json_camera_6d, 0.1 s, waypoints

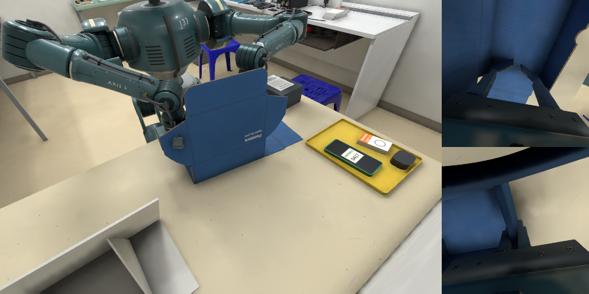R -108 31 679, 7 72 69, -90 34 -27, 10. L 86 -69 705, 6 73 68, -45 -58 67, 77. Base. Camera 518, -7 -73 -68
{"right": {"position": [-0.108, 0.031, 0.679], "rotation": [0.427, 0.600, -0.677, -0.902, 0.339, -0.268], "gripper": 0.010}, "left": {"position": [0.086, -0.069, 0.705], "rotation": [-0.890, 0.346, -0.297, -0.452, -0.585, 0.674], "gripper": 0.077}, "base": [0.000, 0.000, 0.000]}

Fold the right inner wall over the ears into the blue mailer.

{"right": {"position": [-0.105, 0.031, 0.678], "rotation": [0.426, 0.599, -0.678, -0.901, 0.352, -0.255], "gripper": 0.008}, "left": {"position": [0.087, -0.060, 0.716], "rotation": [-0.891, 0.347, -0.295, -0.451, -0.587, 0.672], "gripper": 0.079}, "base": [0.000, 0.000, 0.000]}
